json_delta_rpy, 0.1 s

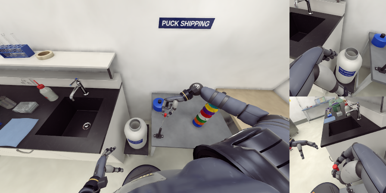R 354 -249 806, -52 59 -61, 75 66 0, 2, tips 15 35 124, 16 59 126, 6 44 69, -10 40 61, -21 39 55. L 262 81 671, 11 -63 -77, -98 -18 0, 96, tips 15 12 123, 21 -106 124, 4 -106 125, -13 -107 122, -28 -104 102. Base. Head -21 49. Camera 124 -28 1297, 61 -24 -75, -36 -93 0

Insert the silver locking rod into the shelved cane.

{"right": {"position": {"x": 0.1, "y": 0.3, "z": 13.8}, "grip": 0.00, "middle": {"middle_x": 0.0, "middle_y": 0.1, "middle_z": -1.0}, "ring": {"ring_x": 0.1, "ring_y": -0.1, "ring_z": -1.0}, "little": {"little_x": -0.7, "little_y": 0.1, "little_z": -1.0}}}
